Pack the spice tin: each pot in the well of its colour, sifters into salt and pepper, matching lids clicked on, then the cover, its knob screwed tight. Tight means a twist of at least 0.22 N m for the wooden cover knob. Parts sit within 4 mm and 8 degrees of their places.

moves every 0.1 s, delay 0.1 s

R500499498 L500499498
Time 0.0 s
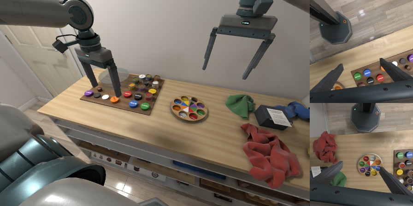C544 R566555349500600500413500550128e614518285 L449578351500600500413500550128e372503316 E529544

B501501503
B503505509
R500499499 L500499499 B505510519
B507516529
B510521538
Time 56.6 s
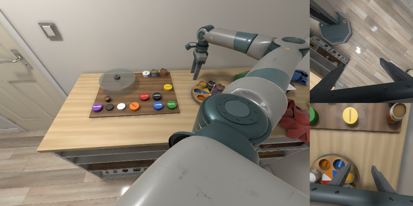C548 R567622422500600500504500600071e615549350 L370576201500600500436500423128e390501119 E449549

R429496523500498500500
R429497523500497500500
R429498522
R429498522501497500500
R429499522e442503534
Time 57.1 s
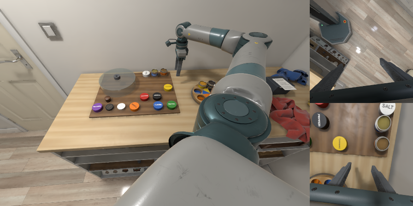C548 R539622431500600499501501600071e597550366 L370576201500600500436500423128e391502119 E449549

R429499523501497501500e439501532
R430500523
R435501521501498500500
R442501518501498500500
R456502513
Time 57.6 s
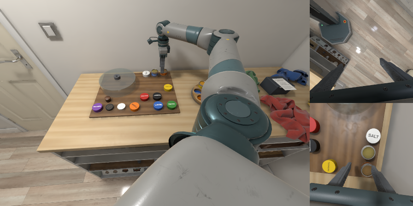C548 R513622441500600499498501600071e574551378 L370576201500600500436500423128e391502118 E449549

R469502509
R483501505
R492500502
hold
hold
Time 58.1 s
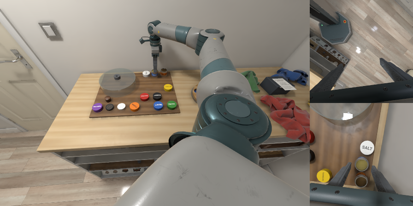C548 R503623444500600500497500600071e561552382 L370576201500600500436500423128e391502118 E449549

hold
R500508499
R500517500
R500524500
R500525500
R500518499
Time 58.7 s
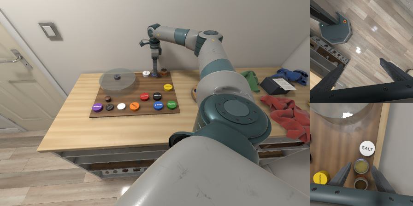C548 R502628444500600500496500600071e561554382 L370576201500600500436500423128e391502118 E449549

hold
hold
R501500499500499500460
R501499499500500500460
R501499499500500500460
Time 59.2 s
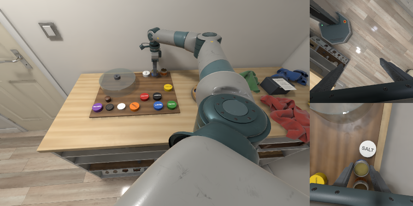C548 R502632444500600500496500600054e560555382 L370576201500600500436500423128e391502118 E449549

R501499499500500500490
R501497499500500500490
R501486499500500500490
R502472498
R508458494500499500500
R518451487
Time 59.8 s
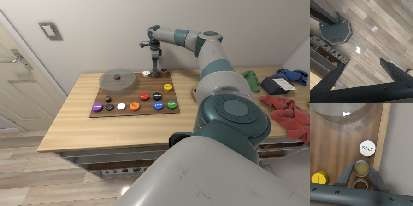C548 R502628444500600500496500600054e561554382 L370576201500600500436500423128e391502118 E449549

R534458477500497500500
R548469468500496500500
R558481462500495500500
R563488459499495500500
R564492457499494500500
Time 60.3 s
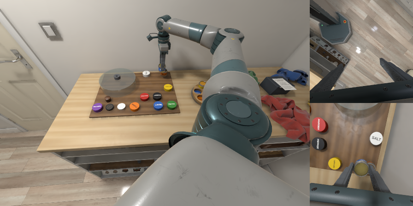C548 R517615435500600501492499600054e577550377 L370576201500600500436500423128e391502118 E449549

R564494457499494500500
R564496457499494500500
R564497457499494500500
R565499456499495500500e556501454 Le499499502
R565500456499495500500
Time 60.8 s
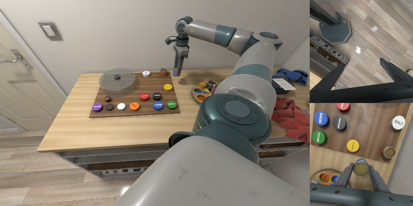C548 R542613419500600501484499599054e602549362 L370576201500600500436500423128e391502118 E449549

R564503456499495500500
R563505457499494500500
R559507460499494500500e542501448
R552509464499495500500e535502452
R540511472499496500500e526502463
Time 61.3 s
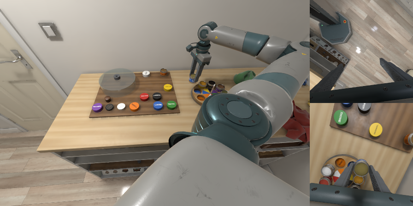C548 R564614404500600501477499597054e622549342 L370576201500600500436500423128e390502119 E449549

R527512481e517501475
R515509489e508500487
R507505495e503502493
hold
hold
